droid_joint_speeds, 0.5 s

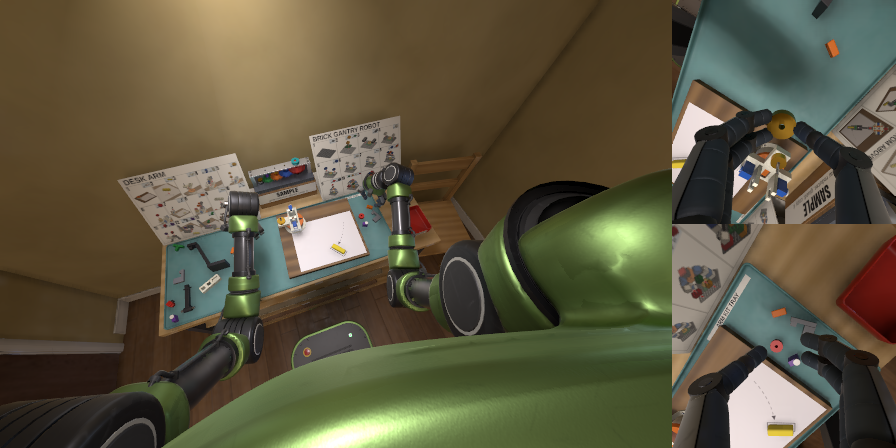R joints 20 9 98 33 -80 117, 571 -346 126, 12 -10 -99, -74 -67 -2, 37, tips 0 -27 146, 12 26 147, -12 26 147. L joints -15 13 99 -26 -83 -141, 572 136 152, -3 1 -100, 88 47 -3, 21, tips 0 19 145, 12 -21 146, -12 -19 146. Torso joints 762. Base. Camera 97 -23 891, 47 -16 -87, -33 -94 0

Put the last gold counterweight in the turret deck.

[-0.04, 0.04, -0.29, 0.04, 0.12, -0.07, 0.71, 0.000, 0.000, 0.000, 0.000, 0.000, 0.000, 0.000, 0.000, 0.000, -0.19, 0.26, -0.48, 0.04, 0.26, -0.06, 0.95, 0.000, 0.000, 0.000, 0.000, 0.000, 0.000, 0.000, 0.000, 0.000, 0.000, 0.000, 0.000, 0.000]
